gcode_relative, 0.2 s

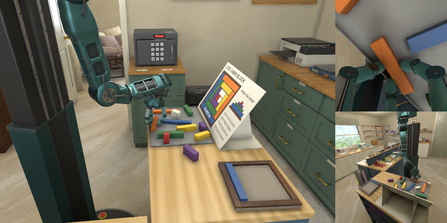R 227 293 26, -8 -1 -100, 61 -79 -4, 31, tips 0 -21 152, 23 13 153, -20 11 152. Base. Camera 476 -660 589, -16 87 -46, 98 18 0

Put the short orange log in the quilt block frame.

G91 G1 X0.0 Y0.0 Z0.0 A0.0 B0.0 C0.0 S14.2
M100 (thumb) 0.0 1.1 -0.1
